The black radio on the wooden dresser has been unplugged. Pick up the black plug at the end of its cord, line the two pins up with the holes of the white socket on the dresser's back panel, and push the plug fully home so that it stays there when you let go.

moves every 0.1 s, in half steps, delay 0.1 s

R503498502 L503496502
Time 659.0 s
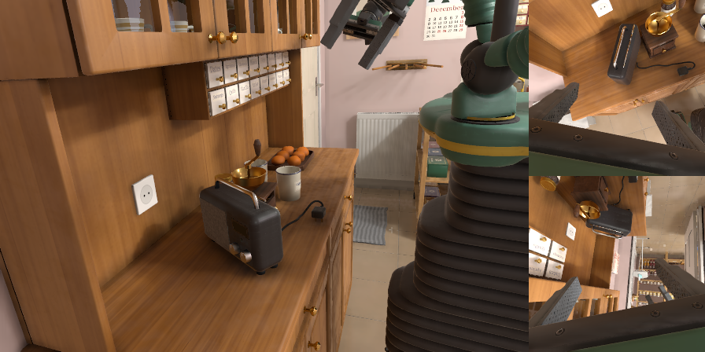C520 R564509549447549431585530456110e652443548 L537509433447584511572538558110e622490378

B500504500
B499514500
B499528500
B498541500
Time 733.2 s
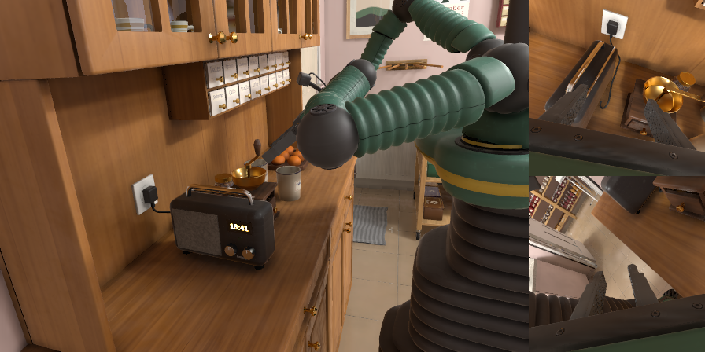C520 R550582505470552420442556559034e610480548 L499564467426564519524500597086e520534384

done
